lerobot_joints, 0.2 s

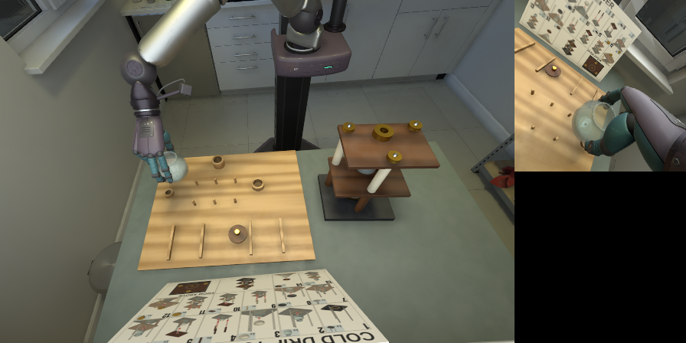R joints 43 54 -12 62 51 49 -78, 566 -440 173, 0 0 -100, 100 0 0, 72, tips 15 6 125, 24 95 127, 6 92 125, -10 43 56, -22 42 51. Torso joints 763. Base. Camera 957 -191 662, -58 -2 -82, 5 100 -5
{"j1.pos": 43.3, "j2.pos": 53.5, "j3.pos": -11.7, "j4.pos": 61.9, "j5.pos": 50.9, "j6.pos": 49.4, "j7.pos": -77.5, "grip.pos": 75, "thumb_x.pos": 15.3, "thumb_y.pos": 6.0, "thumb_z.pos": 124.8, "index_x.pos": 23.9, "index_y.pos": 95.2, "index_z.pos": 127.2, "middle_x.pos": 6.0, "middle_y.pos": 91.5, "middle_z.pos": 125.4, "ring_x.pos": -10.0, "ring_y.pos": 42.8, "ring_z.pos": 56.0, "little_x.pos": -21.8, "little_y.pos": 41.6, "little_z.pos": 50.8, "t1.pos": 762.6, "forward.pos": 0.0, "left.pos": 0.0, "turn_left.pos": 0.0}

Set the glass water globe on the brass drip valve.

{"j1.pos": 37.3, "j2.pos": 44.1, "j3.pos": -12.0, "j4.pos": 73.6, "j5.pos": 49.9, "j6.pos": 45.4, "j7.pos": -74.9, "grip.pos": 60, "thumb_x.pos": 14.7, "thumb_y.pos": 26.8, "thumb_z.pos": 122.9, "index_x.pos": 23.4, "index_y.pos": 90.7, "index_z.pos": 128.0, "middle_x.pos": 5.8, "middle_y.pos": 76.6, "middle_z.pos": 124.1, "ring_x.pos": -10.1, "ring_y.pos": 43.0, "ring_z.pos": 55.8, "little_x.pos": -21.4, "little_y.pos": 41.6, "little_z.pos": 50.7, "t1.pos": 762.7, "forward.pos": 0.0, "left.pos": 0.0, "turn_left.pos": 0.0}
